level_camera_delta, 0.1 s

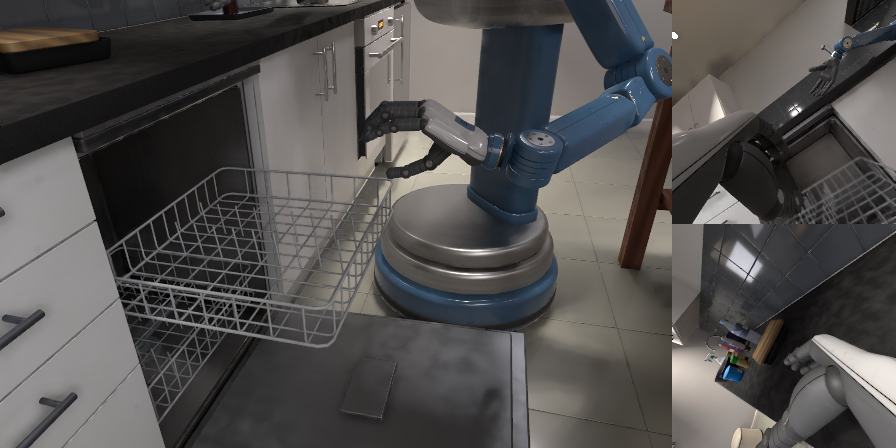R -246 -7 1291, 10 14 -99, -94 35 -4, 136, tips 21 -15 175, 30 148 177, 6 149 178, -18 150 173, -40 147 146. L 80 326 932, -84 48 25, 46 88 -13, 72, tips 21 -20 177, 30 -113 178, 6 -113 178, -18 -114 172, -39 -116 155. Camera 1049, -2 46 89, 100 5 0

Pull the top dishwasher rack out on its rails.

R500500500 L499491496501500503501t500500500m500500500r500500500l500501500
